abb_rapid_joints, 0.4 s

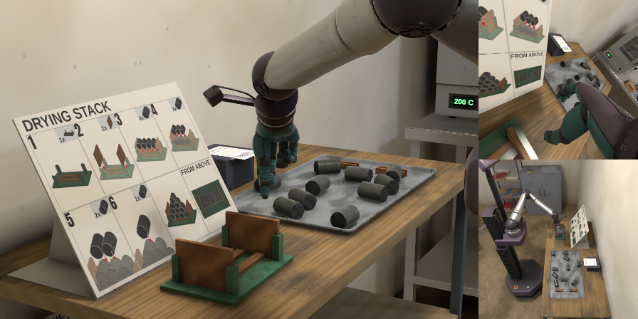R joints -70 70 -71 107 46 38 49, 519 59 113, 1 2 -100, 48 -88 -1, 73, tips 15 3 124, 24 91 125, 6 91 125, -10 40 66, -22 40 59. Torso joints 761. Base. Camera -154 1231 502, 51 -82 -25, -85 -53 -1
MoveAbsJ [-70.3,69.5,-71.2,107.4,46.4,37.7,49.5], vmax, fine, tool0;
g_MoveTo 73.0;
Set_thumb [15.4,2.7,124.2];
Set_index [23.7,90.7,125.2];
Set_middle [6.5,90.8,125.5];
Set_ring [-9.9,40.3,65.8];
Set_little [-21.8,39.5,59.3];
Set_torso [761.4];
Set_base [0.0,0.0,0.0];

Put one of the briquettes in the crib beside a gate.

MoveAbsJ [-44.9,48.7,-47.2,115.1,49.0,5.6,12.5], vmax, fine, tool0;
g_MoveTo 73.4;
Set_thumb [15.5,2.8,124.2];
Set_index [23.6,90.9,125.2];
Set_ring [-9.9,40.3,65.9];
Set_little [-21.6,39.5,59.4];
Set_base [0.0,0.1,0.0];
